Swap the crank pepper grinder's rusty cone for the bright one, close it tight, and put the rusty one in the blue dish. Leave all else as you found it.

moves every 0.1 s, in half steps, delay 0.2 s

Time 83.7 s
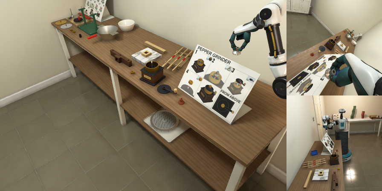C541 R606636487499600500422500562010t515535624i524560625m507560625r490543556l478542551e640646423

B512516489
B515518487
B517521485
R500496498 B520524483
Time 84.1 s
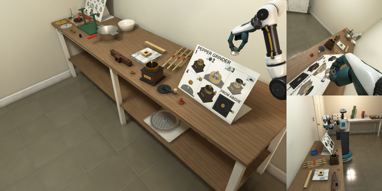C541 R604636487500600500423500564010t516535624i524561625m506559624r490543556l478542551e636646422

B522526482
B524529480
B526532478
B528534475
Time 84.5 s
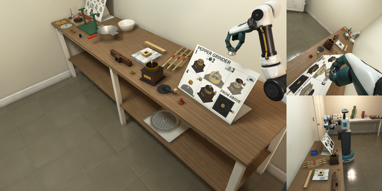C541 R600636487499600500427500568010t516535624i524561625m506559624r490543556l478542551e630646421

B530536474
B532539472
B534541471
B536543469
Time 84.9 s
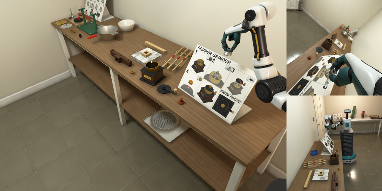C541 R594636487499600500432500574010t516535624i524561625m506559624r490543556l478542551e620646418

Rt500509497i499493498 B538544468
B539546466
B541548465
B542550464
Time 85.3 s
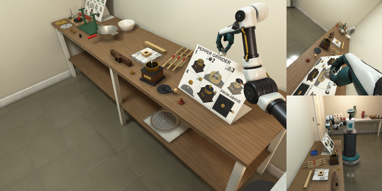C541 R589636487499600500438500579010t516535624i524560625m506559624r490543556l478542551e607646417

B544552463
B545553462
B546554461
B547555460
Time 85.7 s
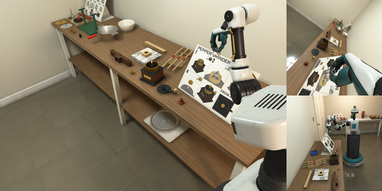C541 R580636488499600500448500586010t515535624i524560625m506559624r490543556l478542551e592646417

B548557459
B549557459
B549558458
B550559458
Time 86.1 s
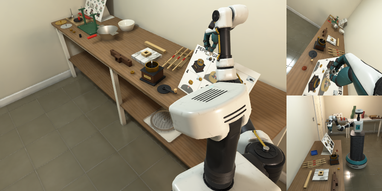C541 R573636490499600500457500590010t515535624i524560625m506559624r490543556l478542551e576646418

B550559457
B552560456
B551559457
B552560457
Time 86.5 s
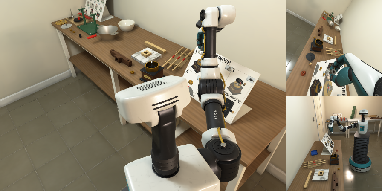C541 R564636494500600500471500596010t515535624i524560625m506559624r490543556l478542551e558646421

B551560457
B551560456
B551559457
B551559457
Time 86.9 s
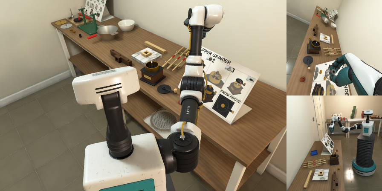C541 R556636499499600500483500599010t515535624i524560625m506559624r490543556l478542551e541646427

B550558458
B549558458
B549558458
B549557459
